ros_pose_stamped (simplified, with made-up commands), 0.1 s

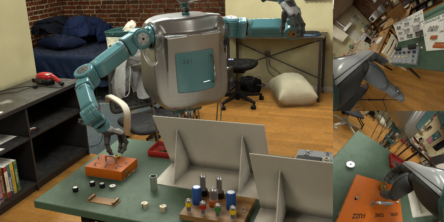R 299 -475 75, 0 0 -100, -30 95 0, 30, tips 15 24 124, 24 69 125, 6 70 125. L 415 315 492, 0 0 -100, -100 0 0, 96, tips 15 12 123, 21 -106 124, 4 -106 125. Base. Camera 1996 -953 807, -88 37 -31, 41 91 -6
right_pose: {position: {x: 0.2993, y: -0.4754, z: 0.0751}, orientation: {x: -0.151, y: 0.988, z: 0.000, w: 0.001}}
right_gripper: {position: 0.0300}
right_thumb: {thumb_x: 0.0151, thumb_y: 0.0244, thumb_z: 0.1241}
right_index: {index_x: 0.0240, index_y: 0.0694, index_z: 0.1255}
right_middle: {middle_x: 0.0060, middle_y: 0.0695, middle_z: 0.1249}
left_pose: {position: {x: 0.4151, y: 0.3149, z: 0.4918}, orientation: {x: -0.707, y: 0.707, z: 0.000, w: 0.000}}
left_gripper: {position: 0.0960}
left_thumb: {thumb_x: 0.0152, thumb_y: 0.0120, thumb_z: 0.1231}
left_index: {index_x: 0.0212, index_y: -0.1057, index_z: 0.1242}
left_middle: {middle_x: 0.0041, middle_y: -0.1062, middle_z: 0.1253}
base: {forward: 0.0000, left: 0.0000, turn_left: 0.000}

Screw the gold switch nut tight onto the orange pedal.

right_pose: {position: {x: 0.2999, y: -0.4744, z: 0.0727}, orientation: {x: -0.332, y: 0.943, z: -0.002, w: -0.002}}
right_gripper: {position: 0.0299}
right_thumb: {thumb_x: 0.0148, thumb_y: 0.0250, thumb_z: 0.1242}
right_index: {index_x: 0.0240, index_y: 0.0686, index_z: 0.1254}
right_middle: {middle_x: 0.0060, middle_y: 0.0689, middle_z: 0.1250}
left_pose: {position: {x: 0.4149, y: 0.3153, z: 0.4917}, orientation: {x: -0.707, y: 0.707, z: 0.000, w: 0.000}}
base: {forward: 0.0001, left: 0.0000, turn_left: 0.000}
